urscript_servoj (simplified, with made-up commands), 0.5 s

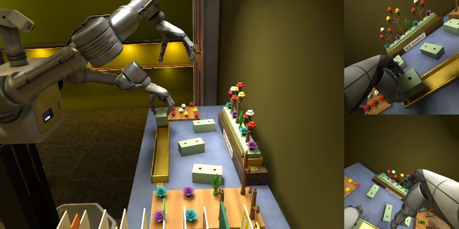R joints 111 32 -64 70 -105 94 -119, 648 68 380, 0 0 -100, 100 0 0, 104, tips 9 -10 133, 25 112 135, 7 113 135, -11 113 131. L joints 50 48 -48 136 36 -104 76, 571 151 107, 3 0 -100, -100 0 -3, 46, tips 13 -18 134, 26 -81 135, 7 -81 135, -11 -47 60. Torso joints 629. Base. Camera 640 -918 586, -2 91 -42, 100 0 -5
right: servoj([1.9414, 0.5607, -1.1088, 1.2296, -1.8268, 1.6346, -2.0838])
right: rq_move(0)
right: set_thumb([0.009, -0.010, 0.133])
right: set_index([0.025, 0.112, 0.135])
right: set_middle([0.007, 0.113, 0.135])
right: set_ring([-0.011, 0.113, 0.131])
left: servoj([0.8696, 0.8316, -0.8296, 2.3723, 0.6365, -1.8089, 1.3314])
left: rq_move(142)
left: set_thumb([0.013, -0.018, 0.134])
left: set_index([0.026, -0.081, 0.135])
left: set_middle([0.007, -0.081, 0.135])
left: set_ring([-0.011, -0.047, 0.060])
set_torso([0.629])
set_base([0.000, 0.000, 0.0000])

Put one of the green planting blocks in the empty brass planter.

left: servoj([0.8048, 0.8203, -0.9201, 2.3990, 0.4172, -1.7613, 1.3517])
left: rq_move(178)
left: set_thumb([0.015, -0.035, 0.131])
left: set_index([0.025, -0.072, 0.134])
left: set_middle([0.006, -0.072, 0.133])
left: set_ring([-0.011, -0.046, 0.060])
set_base([0.000, 0.000, 0.0004])
